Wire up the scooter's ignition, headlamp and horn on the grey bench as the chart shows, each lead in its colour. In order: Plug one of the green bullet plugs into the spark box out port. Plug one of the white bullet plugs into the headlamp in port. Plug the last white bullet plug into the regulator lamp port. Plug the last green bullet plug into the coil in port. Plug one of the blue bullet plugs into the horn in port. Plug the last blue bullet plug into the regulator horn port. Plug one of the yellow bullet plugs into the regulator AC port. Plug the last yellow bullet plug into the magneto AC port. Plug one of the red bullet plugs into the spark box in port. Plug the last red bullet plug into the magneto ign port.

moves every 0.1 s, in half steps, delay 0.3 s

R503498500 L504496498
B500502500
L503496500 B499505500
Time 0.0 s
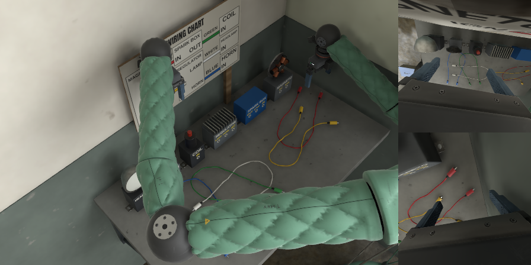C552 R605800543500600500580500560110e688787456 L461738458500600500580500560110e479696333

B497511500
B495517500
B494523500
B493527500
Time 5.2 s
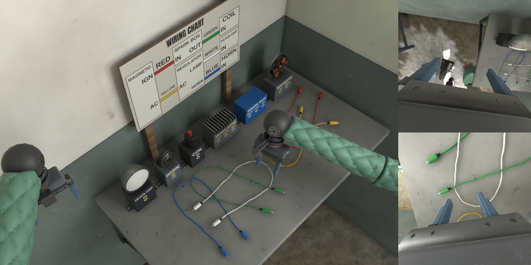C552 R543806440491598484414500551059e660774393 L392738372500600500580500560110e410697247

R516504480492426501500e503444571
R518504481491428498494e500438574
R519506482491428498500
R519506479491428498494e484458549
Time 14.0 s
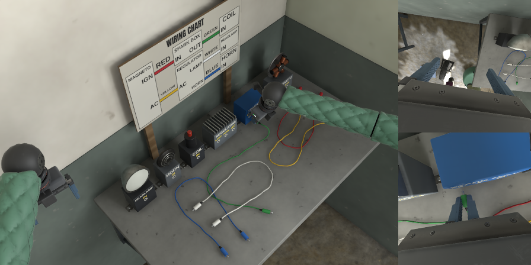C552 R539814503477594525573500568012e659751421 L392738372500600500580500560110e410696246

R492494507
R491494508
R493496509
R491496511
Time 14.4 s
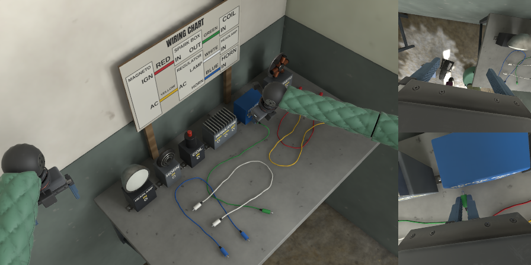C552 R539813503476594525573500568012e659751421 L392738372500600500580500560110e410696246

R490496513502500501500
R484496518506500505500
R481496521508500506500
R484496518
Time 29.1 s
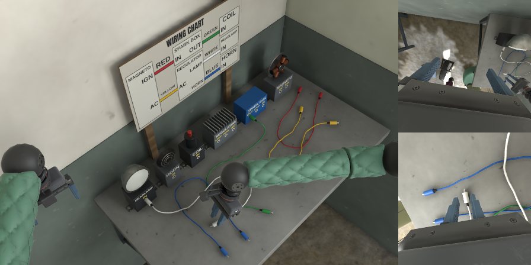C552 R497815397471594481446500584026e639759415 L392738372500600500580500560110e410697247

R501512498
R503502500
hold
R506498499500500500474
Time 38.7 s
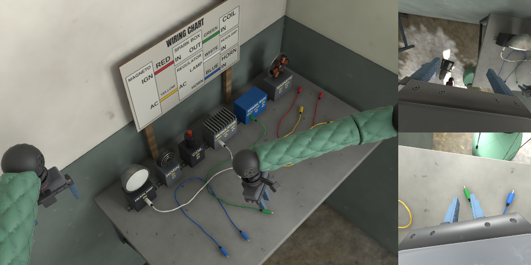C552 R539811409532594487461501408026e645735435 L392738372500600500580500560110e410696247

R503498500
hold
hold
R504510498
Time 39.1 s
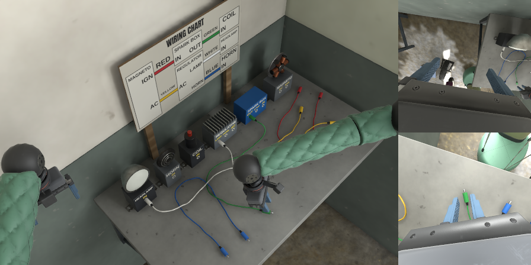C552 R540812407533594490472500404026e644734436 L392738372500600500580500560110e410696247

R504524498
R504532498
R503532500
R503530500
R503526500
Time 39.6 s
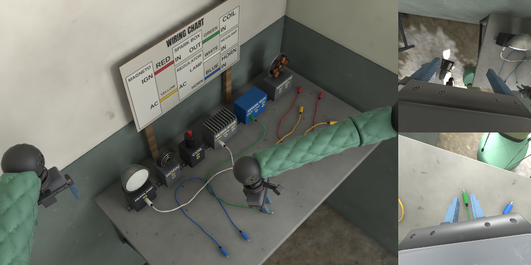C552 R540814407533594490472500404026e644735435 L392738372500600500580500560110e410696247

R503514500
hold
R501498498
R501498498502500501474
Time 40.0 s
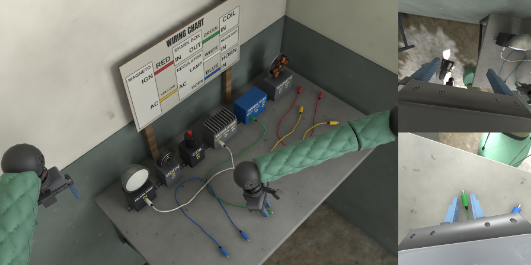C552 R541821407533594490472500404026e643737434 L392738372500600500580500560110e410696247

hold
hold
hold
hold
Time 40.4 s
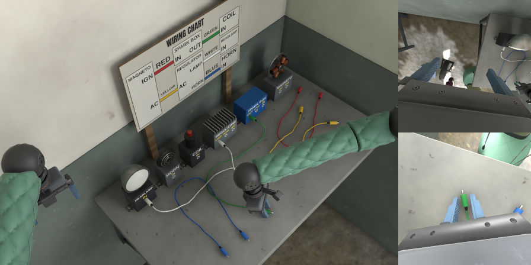C552 R540822407533594491472501404026e643738433 L392738372500600500580500560110e410696247

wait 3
R503476500
R503452500499504502500
R501424498499524502500
R502410494500546500500
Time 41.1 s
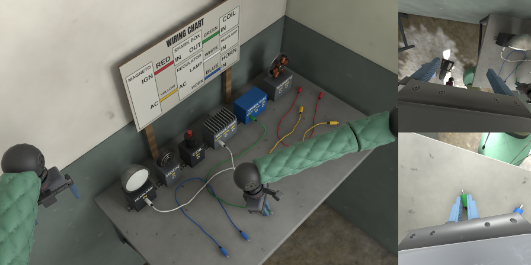C552 R540821407533594491472501404012e643738433 L392738372500600500580500560110e410696247

R501410496498560499500
R498418496498568499500
R490430503498572499500
R483444509500574500500
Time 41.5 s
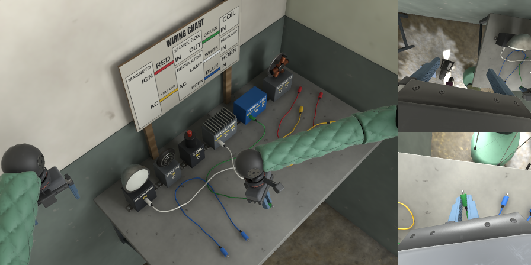C552 R540806406529594484451500413012e647734435 L392738372500600500580500560110e410696247

R474460517500572500500
R466472524500572500500
R458486531500574500500
R456496534500572500500
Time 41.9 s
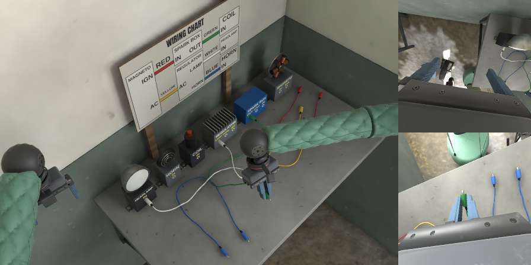C552 R537792407517594471414500449012e653734435 L392738372500600500580500560110e410696247

R452502539500572500500
R449504542502572501500
R451506540502572501500
R449508542502574501500
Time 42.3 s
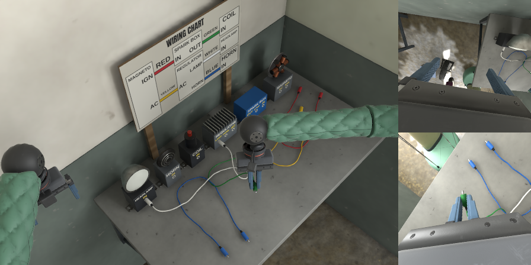C552 R528790415501594465400501501012e655737433 L392738372500600500580500560110e410697247

R452510541500572500500e479520488
R456512539500570500500
R459514539502572501500
R460514538502572501500
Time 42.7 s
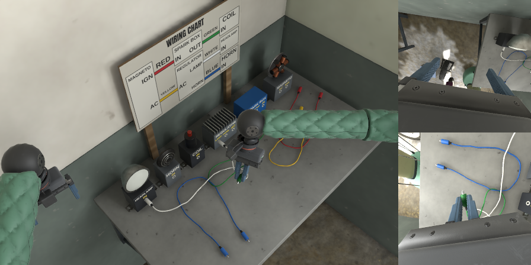C552 R516792424483594470414501552012e653742429 L392738372500600500580500560110e410696247

R463514537502572501500
R466518534502572501500
R468520534502574501500
R471520533500572500500
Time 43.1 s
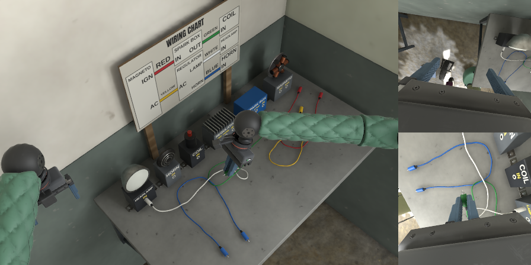C552 R507795432470594483452501588012e650747426 L392738372500600500580500560110e410697247

R472522532500570500500
R474522530501570498500
R474524530501572498500
R471526533503572500500
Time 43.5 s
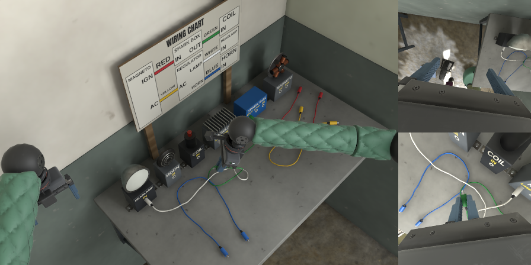C552 R500800440465594500504501600013e646754421 L392738372500600500580500560110e410697247

R468532538502568501500
R464538543500562500500
R468536538501542498500
R475526529503520500500
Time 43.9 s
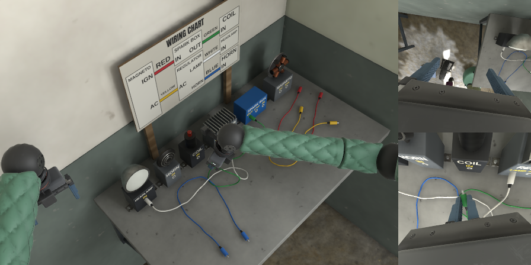C552 R493806447471594518553501585013e636761414 L392738372500600500580500560110e410697247

R489512517502506501500
hold
R503496500
hold
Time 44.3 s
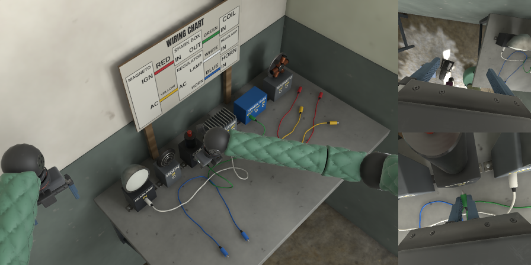C552 R487813455477594525573500568013e624765408 L392738372500600500580500560110e410697247

hold
hold
hold
R501498498
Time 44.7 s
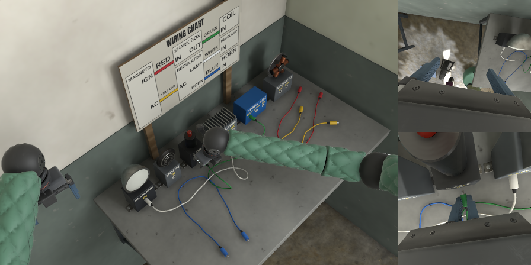C552 R487813455476594525573501568013e623765408 L393738372500600500580500560110e410696247

hold
hold
hold
R502496504
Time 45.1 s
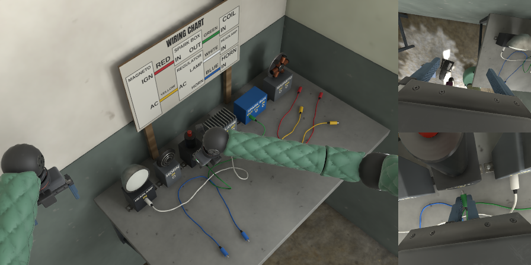C552 R486814455476594525573500568013e623765408 L392738372500600500580500560110e410697247

R498494509
R494494511501500498500
R493496509
R491496511502500501500
R489496514
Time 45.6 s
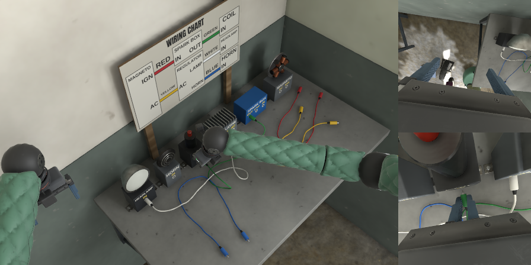C552 R486813456476594525573500568013e622764409 L392738372500600500580500560110e410696247

R485496519503500505500
R481498524507500508500
R483498522
R484498520
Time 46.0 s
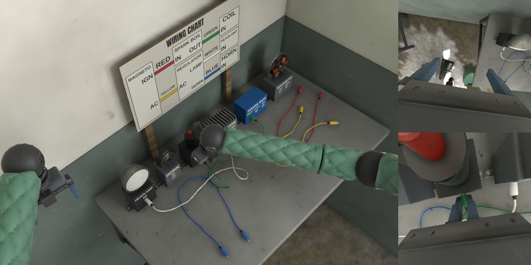C552 R484813458477594525573500568013e620763409 L392738372500600500580500560110e410697247

R492496514503500505500
R499496504503500502500
R504496501502498501500
R505496497
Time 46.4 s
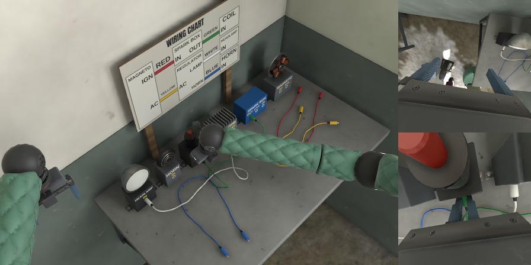C552 R484813458477594525574500568012e618763409 L393738372500600500580500560110e410697247

hold
R504496498500500500500
hold
hold
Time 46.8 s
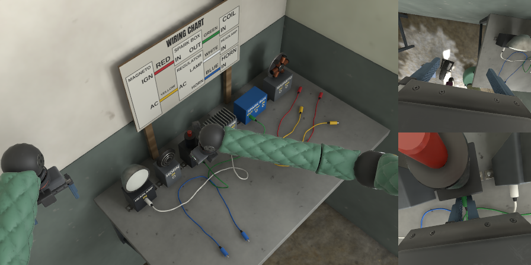C552 R484813458477594525573500568012e619764409 L392739373500600500580500560110e410697247

hold
hold
hold
hold
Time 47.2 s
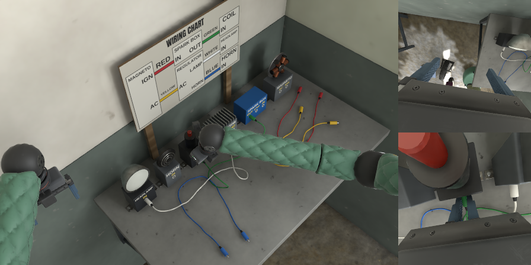C552 R484813458477594525574500568012e619764409 L392738372500600500580500560110e410696247

R504496498500500500514
hold
hold
hold
hold
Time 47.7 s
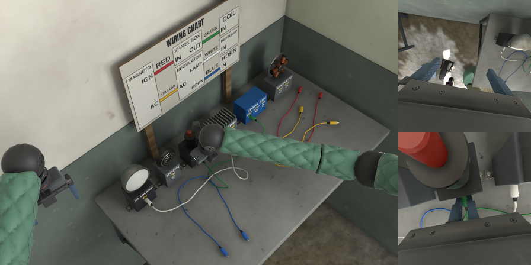C552 R484813458477594525574500568023e619764409 L392738372500600500580500560110e410696247

R509482492
R518462484500498500500
R522452462499480502500
R524454437499456502500
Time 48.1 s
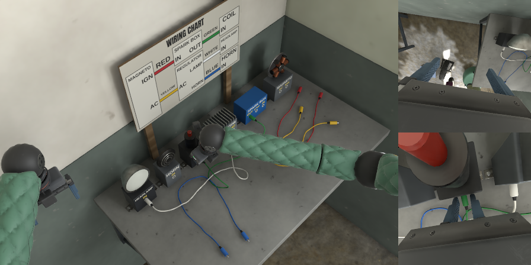C552 R484813458477594525574500568026e619764409 L392738372500600500580500560110e410696247

R521474428500438500500
R514492427500430500500
R510504426500424500500
R510504426499424502500
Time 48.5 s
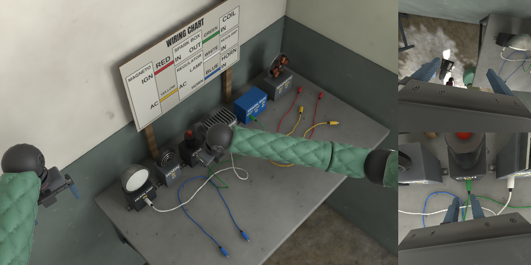C552 R488804448472594520558500581026e627763411 L392738372500600500580500560110e410696247

R511504425497424500500
R514504427498424499500
R513504429500424500500
R514504427499424502500
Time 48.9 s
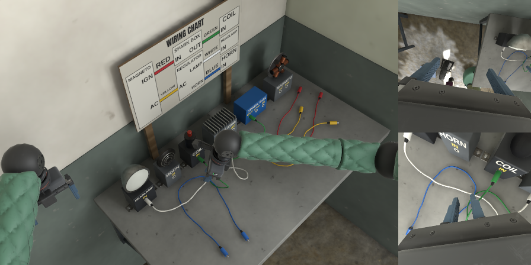C552 R490805433466594503508499600026e634760414 L392738372500600500580500560110e410697247

R517504427497424500500
R517504427498424499500
R516506428500426500500
R517504430500426500500
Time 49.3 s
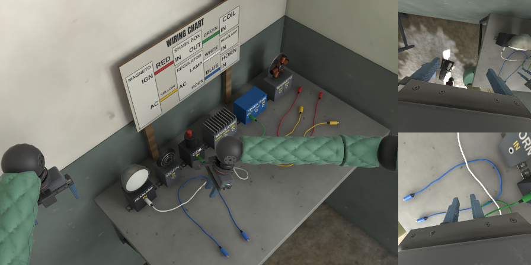C552 R492807417470594485454499589026e636756418 L392738372500600500580500560110e410697247

R519504431498426499500
R519504431498424499500
R519504434500426500500
R520504432499424502500
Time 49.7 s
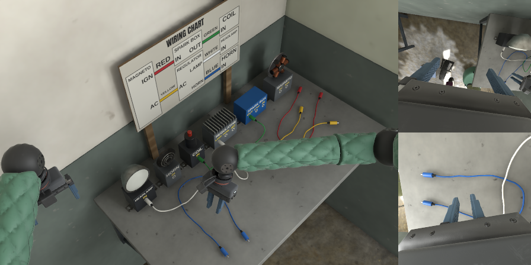C552 R495808402483594471414500551026e633753421 L392738372500600500580500560110e410697247

R519504434497426500500
R521504435498428499500
R518502438500428500500
R519504441500432500500e440484501
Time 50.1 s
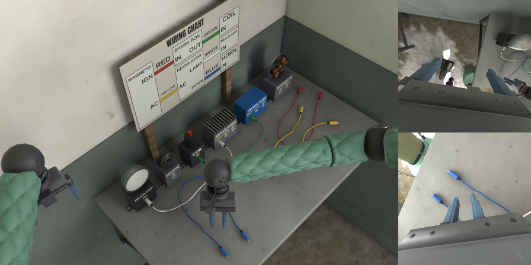C552 R499810388500594466400500499026e626750423 L392738372500600500580500560110e410697247

R515502456500448500500
R510500467500462500500
R507498485500480500500
R505498494500492500500
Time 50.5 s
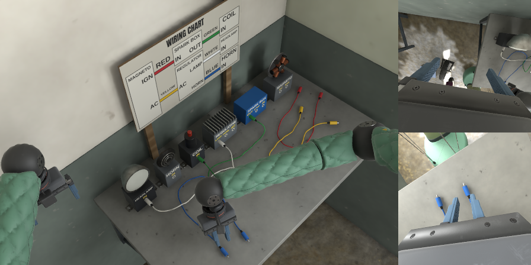C552 R502811375517594470413500451026e616747424 L392738372500600500580500560110e410697247

hold
hold
R501510498
R501522496
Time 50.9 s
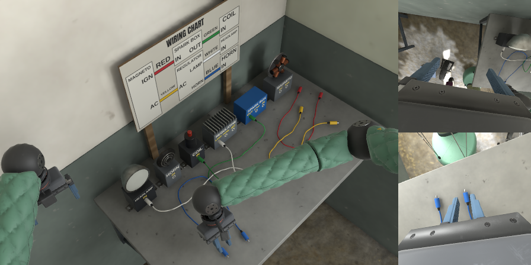C552 R503812372521594473420500440026e612746424 L392738372500600500580500560110e410697247

R501530496
R501532498
R503530500
R504526498
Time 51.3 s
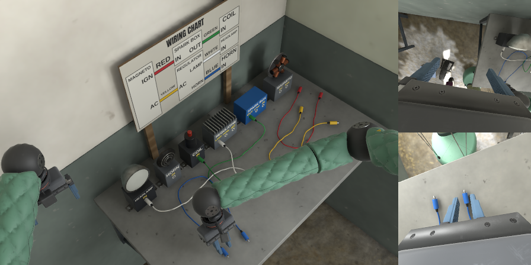C552 R502815372521594473420500440026e612747423 L392738372500600500580500560110e410697247

R504514498
hold
hold
R503498500499500502474
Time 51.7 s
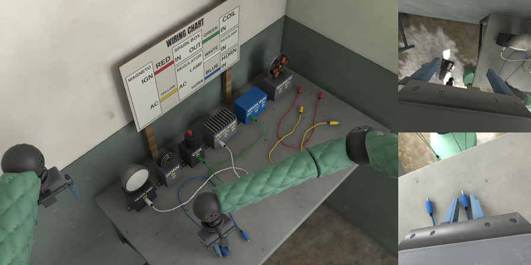C552 R502821372521594473420500440026e611749421 L392738372500600500580500560110e410697247

hold
R503498500500500500500
hold
hold
hold
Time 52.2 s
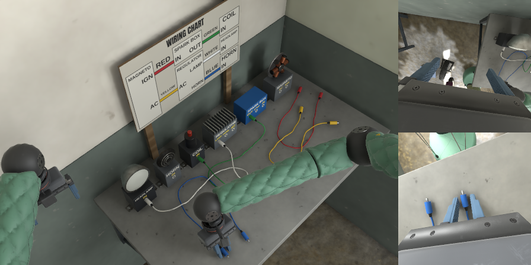C552 R502822372520594472420499440018e612750421 L392738372500600500580500560110e410697247

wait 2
R503476500
R503452500500504500500
R500422500500520500500
R498404499500540500500
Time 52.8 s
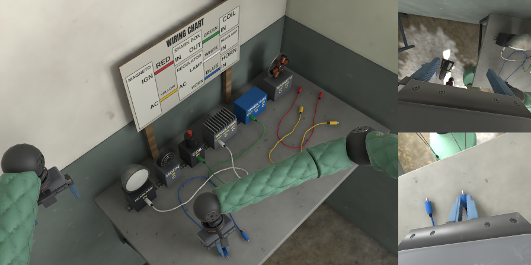C552 R502822372521594473420500440012e612750421 L392738372500600500580500560110e410697247

R496400499500556500500
R493406502500568500500
R486424514500572500500
R481444528500572500500
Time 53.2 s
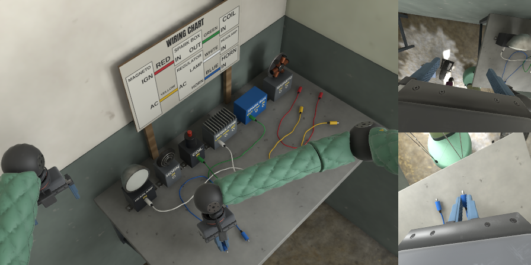C552 R502808372516594470412500452012e615747424 L392738372500600500580500560110e410697247

R473468540497570500500
R465482551499570502500
R463496560500570500500
R461504566502570501500
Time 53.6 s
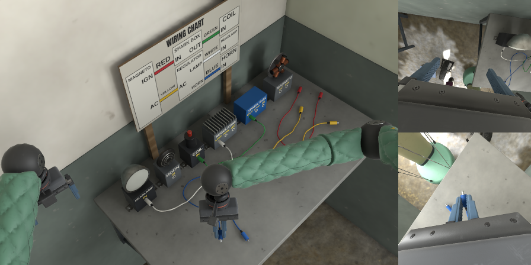C552 R499792375500594466400500501012e622748425 L392738372500600500580500560110e410697247

R460508567502570501500
R460508567502572501500
R464510566500572500500
R465514564500572500500
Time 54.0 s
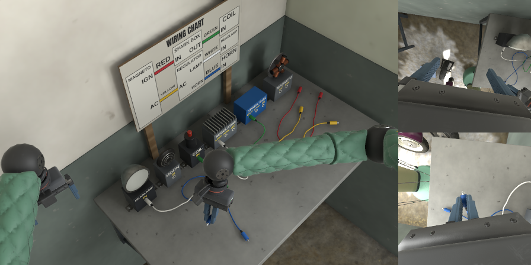C552 R491790387483594470414500550012e625751423 L392738372500600500580500560110e410697247

R469518559503570500500
R470518558503570500500
R472520555502570501500
R475522551502570501500
